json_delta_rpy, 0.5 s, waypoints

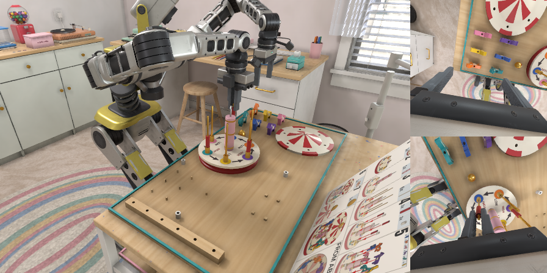R 394 16 159, 0 0 -100, 99 -14 0, 12. L 384 270 185, 0 0 -100, 0 -100 0, 110. Base. Camera 793 -739 527, -49 72 -50, 83 56 0

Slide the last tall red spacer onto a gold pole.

{"right": {"position": {"x": 0.3, "y": -0.2, "z": -58.3}, "rotation": {"roll": 0.1, "pitch": -0.1, "yaw": -0.2}, "grip": 0.09}, "left": {"position": {"x": 0.2, "y": -0.3, "z": 0.5}}}
